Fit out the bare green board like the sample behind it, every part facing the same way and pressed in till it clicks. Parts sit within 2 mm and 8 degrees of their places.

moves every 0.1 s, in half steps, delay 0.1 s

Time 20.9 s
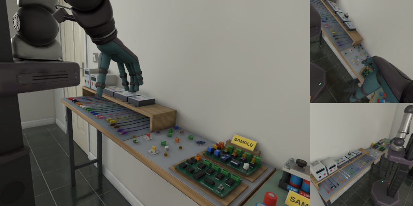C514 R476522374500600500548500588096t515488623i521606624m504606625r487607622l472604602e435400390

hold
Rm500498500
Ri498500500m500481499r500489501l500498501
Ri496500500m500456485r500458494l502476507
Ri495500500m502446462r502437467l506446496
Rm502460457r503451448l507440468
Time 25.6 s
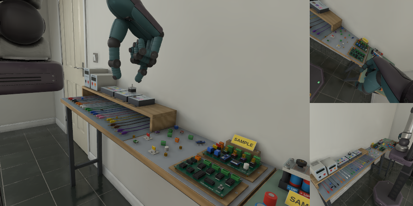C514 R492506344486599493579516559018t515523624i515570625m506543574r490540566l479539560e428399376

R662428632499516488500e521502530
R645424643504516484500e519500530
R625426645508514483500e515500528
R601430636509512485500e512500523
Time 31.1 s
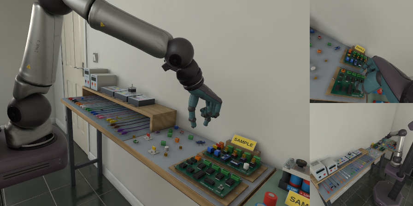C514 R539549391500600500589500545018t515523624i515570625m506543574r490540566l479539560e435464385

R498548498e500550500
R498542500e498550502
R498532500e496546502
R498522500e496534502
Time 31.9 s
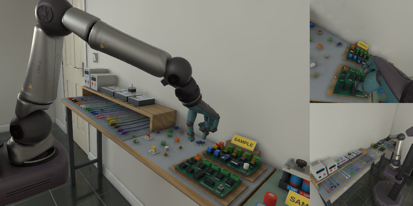C514 R539560391500600500589500545018t515523624i515570625m506543574r490540566l479539560e434477386

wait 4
B500496500
B500483500
B499467500
B498455500
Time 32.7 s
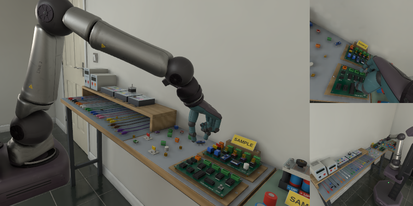C514 R542559388500600500589500545018t515523624i515570625m506543574r490540566l479539560e436477384

B498452500
B498457500
B499470500
B500487500
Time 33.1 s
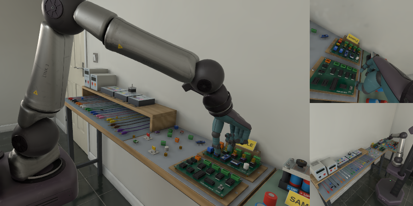C514 R555560372500600500589500545018t515523624i515570625m506543574r490540566l479539560e448477368

hold
hold
hold
hold
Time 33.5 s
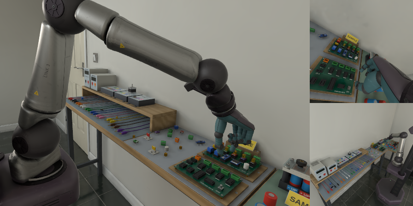C514 R555559372500600500589500545018t515523624i515570625m506543574r490540566l479539560e450477366

hold
hold
hold
R498488520500490500500
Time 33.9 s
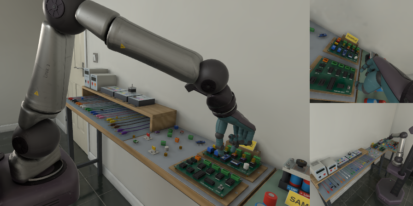C514 R555560371500600500589500545018t515523624i515570625m506543574r490540566l479539560e450477366

R500480544500478500500t500507499i500493499m500500499l500500499
R502496587500458500500t500501500i500499500m500501500
R504522621500442500500t501510498i501490498m500500498r500500499l500500499
R504544643500432500500t500498500i500502500m500500501r500500501l500500501
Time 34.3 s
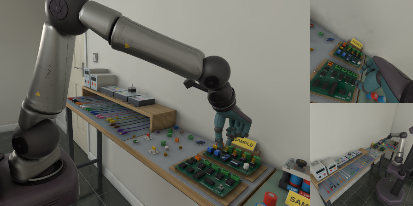C514 R556558381500600500581500559014t515527624i515567625m506544574r490540566l479539559e452477366

R506550651500428500500t500497501m500500501r500500501l500500501
R503550653502426500500i499505501
R501550653502426500500
R502550651502426500500
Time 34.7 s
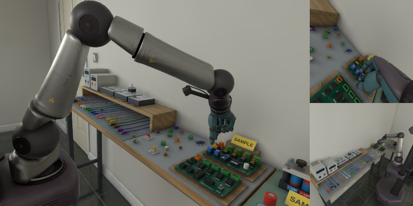C514 R557567407499600499548501588016t515525625i515569625m506544575r490540566l479539560e464483367

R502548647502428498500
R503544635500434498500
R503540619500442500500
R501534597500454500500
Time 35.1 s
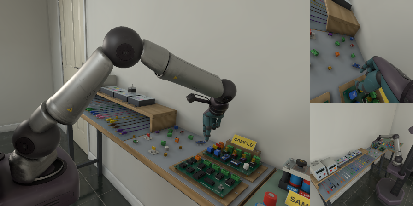C514 R558576433500600499507501600017t515525625i515569625m506544575r490540566l479539560e480495372

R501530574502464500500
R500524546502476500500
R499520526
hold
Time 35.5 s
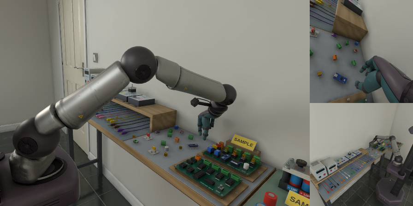C514 R558581445499600500486500599017t515525625i515569625m506544575r490540566l479539560e490505380

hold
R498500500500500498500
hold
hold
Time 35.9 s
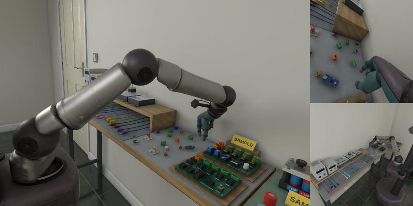C514 R558582446500600500485500599017t515525625i515569625m506544575r490540566l479539560e491507381

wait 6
R498498498
hold
hold
hold
hold
hold
R483484486
R469474471500502500500
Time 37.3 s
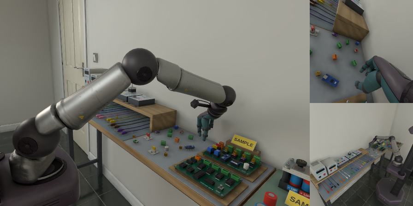C514 R558582446500600500485500599017t515525625i515569625m506544575r490540566l479539560e491506380

R450476451
R437490440502502502500
R439504442502502502500
R448510453
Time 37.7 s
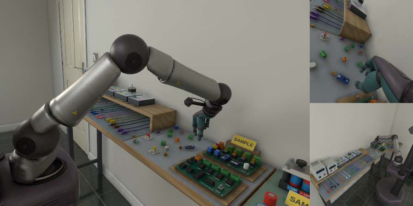C514 R550579437500600500486500599017t515525625i515569625m506544575r490540566l479539560e484499375

R465514468500502500500
R482516482
hold
hold
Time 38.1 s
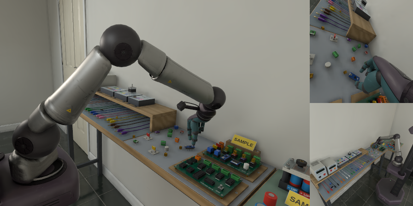C514 R544582432500600501487499599017t515525625i515569625m506544575r490540566l479539560e479494370

hold
hold
hold
R498500500
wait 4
R496502500
R492506499498500500500
R490510499
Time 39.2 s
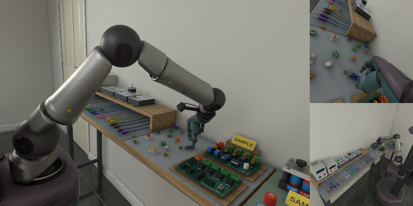C514 R544583432500600500487500599017t515525625i515569625m506544575r490540566l479539560e480494370

R490510499
R490510499498502500500
R494510497
R496510500
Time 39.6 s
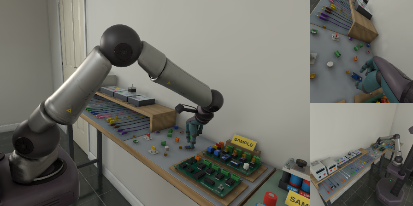C514 R543585432499600499487501599017t515525625i515569625m506544575r490540566l479539560e479494370

R498508500
R498506500
R498506498
R498506498
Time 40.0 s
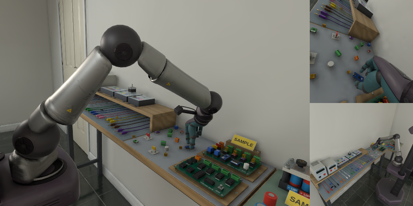C514 R542586432500600499488501599017t515525625i515569625m506544575r490540566l479539560e480494370

R498508498
R498508500
R498508500
R498506500
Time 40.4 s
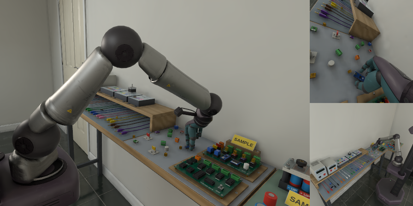C514 R542588432499600499488501599017t515525625i515569625m506544575r490540566l479539560e480495370

R498506500
R498498500
hold
hold
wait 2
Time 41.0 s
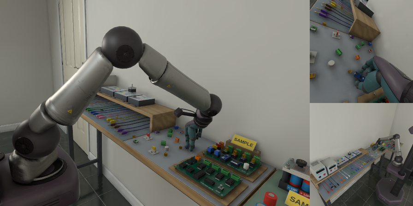C514 R542588432499600499488501599016t515525625i515569625m506544575r490540566l479539560e480495370

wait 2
R500500500t500507500i500496500
R500500500500498498500
Rt500506500i500495500
Rt500505500i500495500
R498500498t500505500i501495500
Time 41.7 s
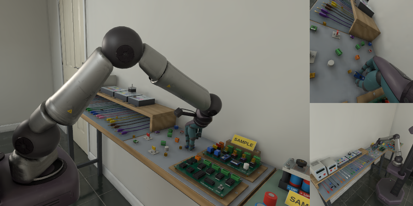C514 R542588432500600499487501599009t515531625i515566626m506544575r490540566l479539560e481495370

Rt500505500i501494500
Rt500503499i501496499l500500499
Rt500507497i501492497m500500498r500500498l500500498
Rt501510496i502488496m500500497r500500497l501500497
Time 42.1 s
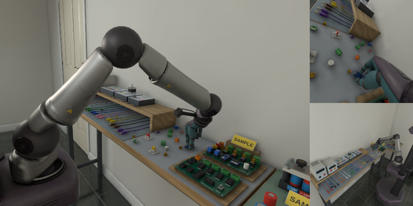C514 R542588432500600499487501599005t515534625i516564626m506544575r490540566l479539560e480495370

Ri501489497m500500497
Rt501510497m500500497r500500497l501501497
Rm500500497r500500497
Rm500500497l500500498
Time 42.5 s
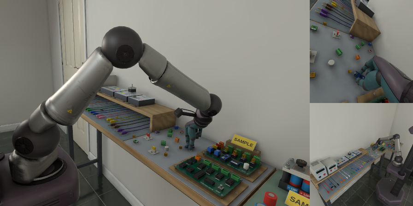C514 R542588432500600499487501599004t515534624i515562626m506544571r490540563l479539557e480495370

Rm500500497r500500497l500500498
hold
Rm500500497r500500497l500501498
hold
Rm500500497r499501498l500501498
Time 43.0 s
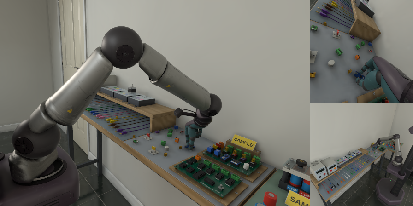C514 R542588432500600499487501599004t515534624i515562626m506544567r491540559l479540553e480495370

hold
hold
R497480486500496500500m500501498r500501499l500501499
R497462466500490500500
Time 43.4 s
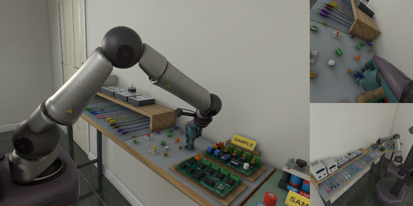C514 R542588432500600499487501599004t515534624i515562626m507544564r490541557l478541551e480495370

R497452427502478502500
R494460395502468502500r500502499
R495472369504460502500
R493480361504458502500
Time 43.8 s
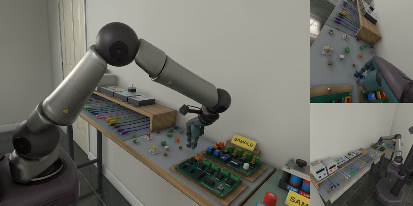C514 R542581419500600500473500596005t515534624i515562626m507545562r490543556l478542551e478494365

R493486361506458503500
R493490367504458502500
R493490381504462502500
R494492399504468502500
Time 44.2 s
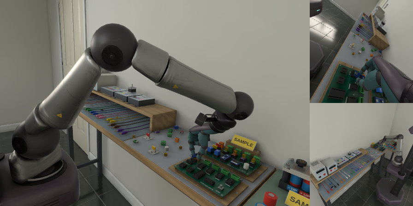C514 R541579395499600503450497587005t515534624i515562626m507545562r490543556l478542551e479496355

R496500419502474502500
R496508437502480502500
R496514461500486500500
R496514480
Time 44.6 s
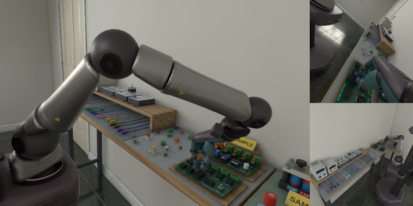C514 R541579381497600504437495578005t515534624i515562626m507545562r490543556l478542551e480499350

R497508494
R498504498
hold
hold
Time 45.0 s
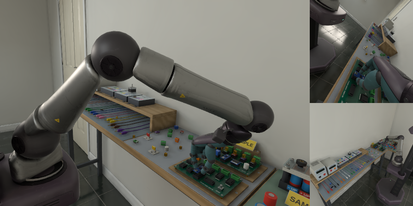C514 R541581380497600504436495577005t515534624i515562626m507545562r490543556l478542551e481500349

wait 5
R498500500
R500502498
hold
R500502498
R498502500
